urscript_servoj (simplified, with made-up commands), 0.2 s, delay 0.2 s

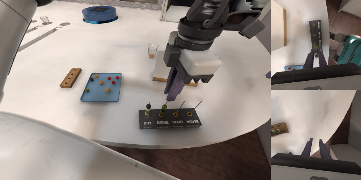R joints -66 146 60 42 115 -94 -162, 599 -395 177, 0 0 -100, -24 -97 0, 30. L joints 118 12 -94 99 -62 87 20, 362 -13 186, 0 0 -100, -91 -42 0, 18. Torso joints 400. Base. Head 20 51. Camera 142 26 444, 60 22 -77, 34 -94 0
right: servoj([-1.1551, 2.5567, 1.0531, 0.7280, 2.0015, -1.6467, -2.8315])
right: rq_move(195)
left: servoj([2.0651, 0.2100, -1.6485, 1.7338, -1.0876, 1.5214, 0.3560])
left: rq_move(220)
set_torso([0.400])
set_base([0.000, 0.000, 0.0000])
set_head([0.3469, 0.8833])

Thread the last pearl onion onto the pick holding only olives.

right: servoj([-1.1546, 2.5563, 1.0531, 0.7291, 2.0014, -1.6466, -2.8309])
left: servoj([2.0249, 0.2028, -1.6818, 1.7552, -1.1339, 1.4765, 0.3699])
left: rq_move(229)
set_base([0.000, 0.000, 0.0001])
